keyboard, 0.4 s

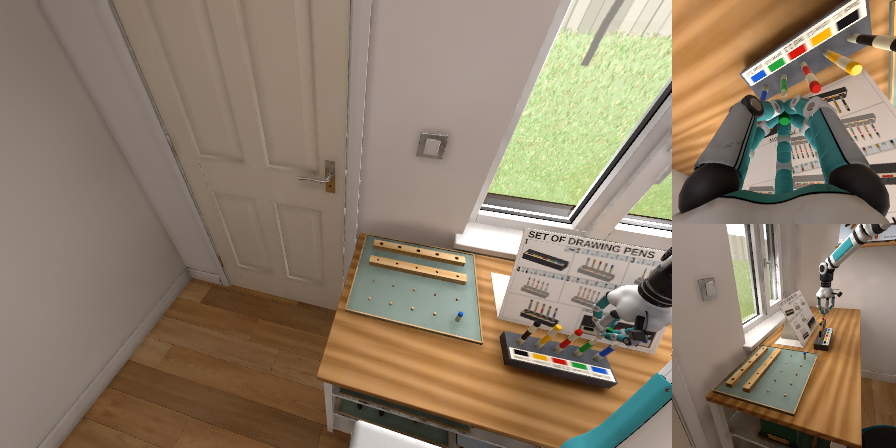R 660 663 335, 0 100 0, 14 0 99, 9, tips 0 -12 146, 12 -3 147, 8 10 146, -7 10 146, -11 -4 147. Base. Camera 845, 0 68 73, 100 0 0

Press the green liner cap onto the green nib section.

> f27 s1 x9
